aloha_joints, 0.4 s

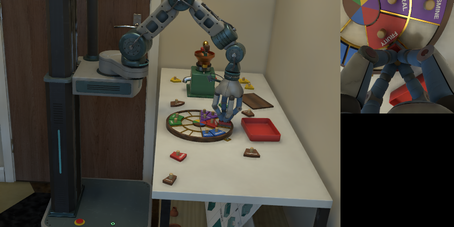R joints 55 -42 33 104 4 45 -23, 523 -242 53, -5 -4 -100, 99 11 -6, 6, tips 0 -12 158, 13 0 158, 0 14 157, -13 0 157. Torso joints 590. Base. Camera 249 -1911 783, 3 92 -40, 100 -1 6
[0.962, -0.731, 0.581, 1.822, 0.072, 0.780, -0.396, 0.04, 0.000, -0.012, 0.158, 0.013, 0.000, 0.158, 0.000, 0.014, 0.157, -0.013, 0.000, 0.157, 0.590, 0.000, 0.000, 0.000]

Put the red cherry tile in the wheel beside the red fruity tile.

[0.961, -0.735, 0.597, 1.832, 0.070, 0.745, -0.387, 0.00, 0.000, 0.000, 0.151, -0.006, 0.001, 0.147, 0.001, -0.005, 0.146, 0.004, 0.001, 0.147, 0.590, 0.000, 0.000, 0.000]
